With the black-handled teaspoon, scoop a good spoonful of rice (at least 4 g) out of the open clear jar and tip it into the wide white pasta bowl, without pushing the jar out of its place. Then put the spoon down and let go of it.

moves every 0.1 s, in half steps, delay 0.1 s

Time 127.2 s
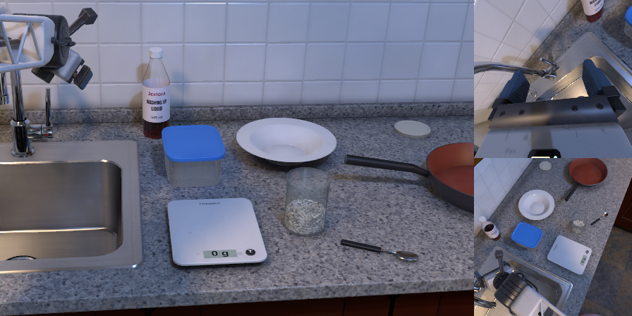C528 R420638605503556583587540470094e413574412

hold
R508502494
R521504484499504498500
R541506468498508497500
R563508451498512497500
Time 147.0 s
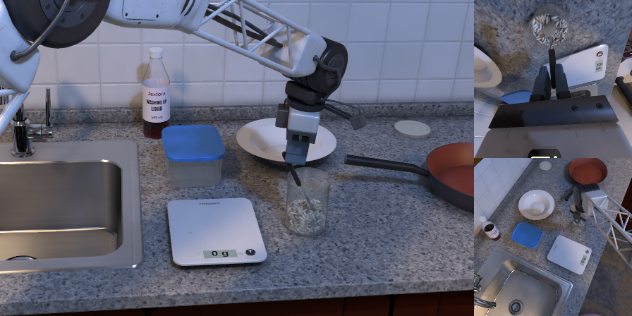C528 R535665563492600501492500400012e448554452

R509518499
R509516499
R509518499e508514504
R507516500
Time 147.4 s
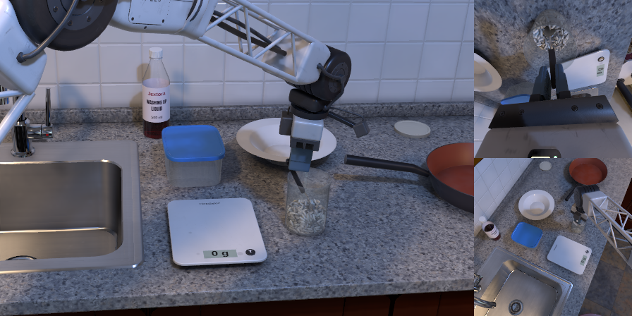C528 R537669563492600501492500400012e449556453

R506514498
R502506499501500497500
R497498499499500496500
R493494500500500493500
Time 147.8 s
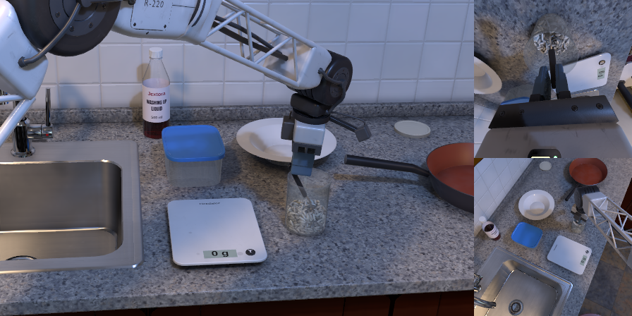C528 R537670563493600501492500400012e449556453

R491492501499500491500
R489490502499500488500
R489488502499500488500
R491488501499500488500
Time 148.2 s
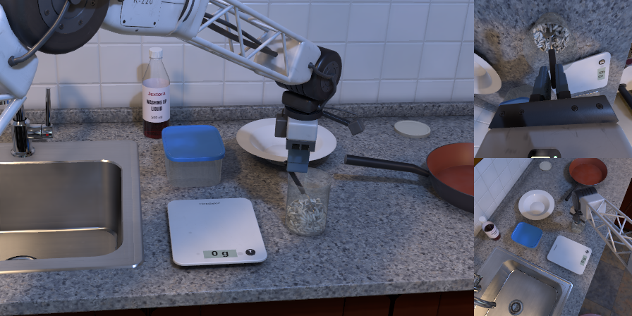C528 R535668563501600501492501400012e446555451

R493488500499500488500
R490490499498500487500
R488490501497500485500
R488492501497500485500
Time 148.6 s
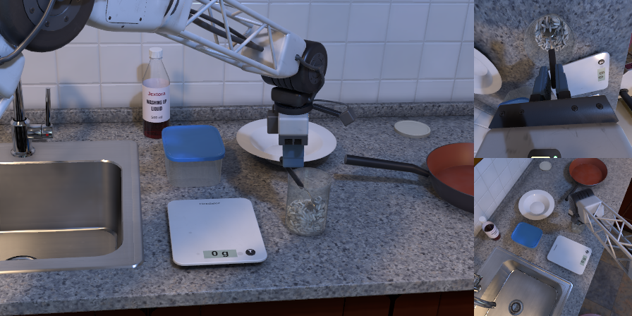C528 R534666563509600500492501400012e443554449

R491492501499500484500
R489492502501500483500
R487494502499500481500
R488496501497500481500
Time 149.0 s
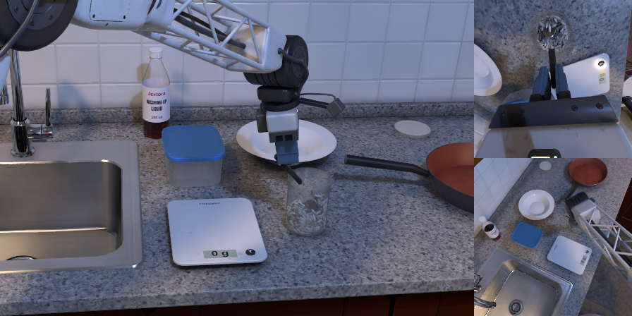C528 R531664563520598499492501400012e439553447

R488496501497500481500
R487496502498500479500
R487496502498500479500
R488498501499500481500
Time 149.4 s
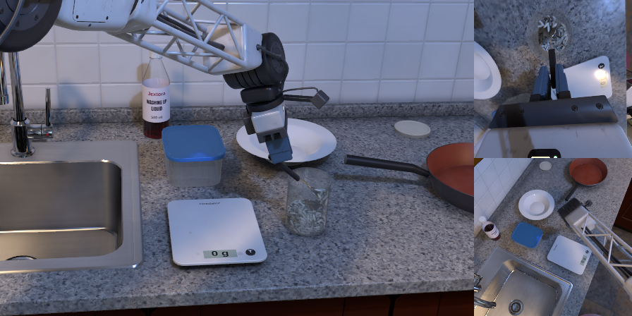C528 R528664564536593497492500400012e434553444

R488500501499500481500
R488502501498500479500
R488500501498500479500
R490502499498500482500
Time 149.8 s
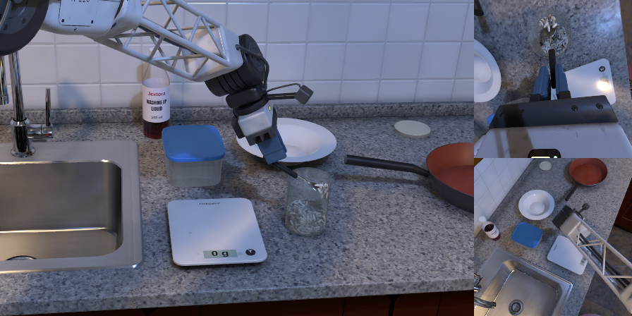C528 R526664564548588497492500400012e432554442

R491502501499500484500
R491502501500500486500
R491500501500500486500
R491502501498502487500
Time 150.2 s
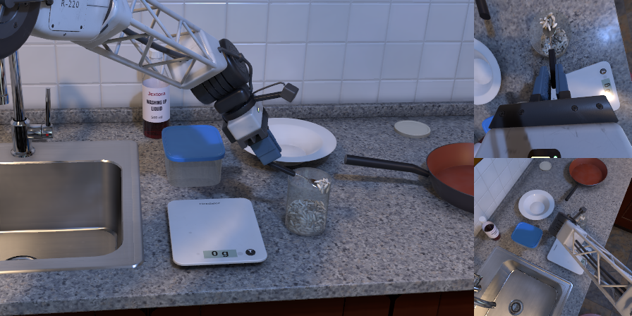C528 R524664564558581496492501400012e429555441

R491502501498502487500
R491504501499500488500
R491504501499500488500
R491504501498500487500
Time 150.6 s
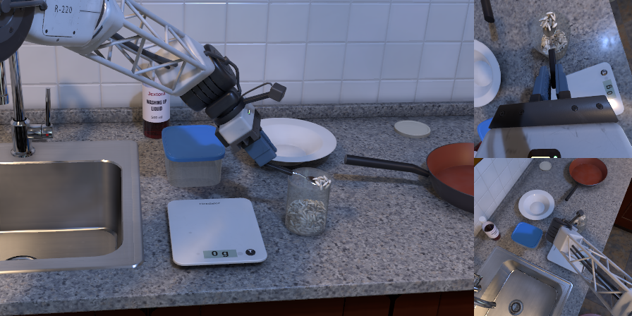C528 R522665564565575495492501400012e428557441

R493504500499500484500
R493504500499500484500
R491506501499500484500
R491508501498500482500
